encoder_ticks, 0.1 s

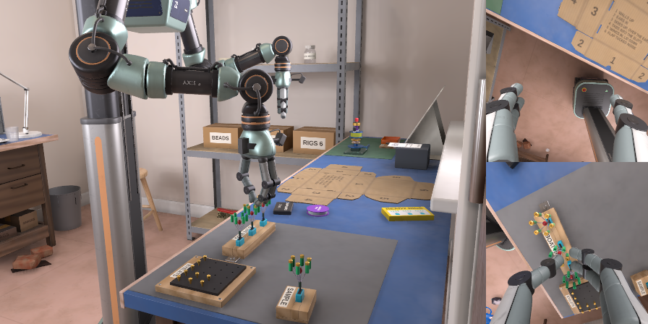R joints -14 35 101 34 -85 49, 347 -403 108, 0 0 -100, 73 -68 0, 8, tips 0 -14 146, 12 11 147, -12 13 147. L joints 3 18 110 19 -111 96, 420 313 209, 0 0 -100, 0 -100 0, 126, tips 0 75 145, 12 -74 147, -12 -74 147. Torso joints 830. Base. Camera 383 -1301 389, -7 97 -22, 100 6 -3
1885,2445,3200,2433,1081,2609,8,0,-14,146,12,11,147,-12,13,147,2081,2253,3294,2269,780,3145,126,0,75,145,12,-74,147,-12,-74,147,830,0,0,2048

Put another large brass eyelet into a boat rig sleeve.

1837,2543,3209,2519,1133,2631,9,0,-14,146,12,11,147,-12,13,147,2081,2252,3296,2268,779,3145,126,0,75,145,12,-74,147,-12,-74,147,830,0,0,2048
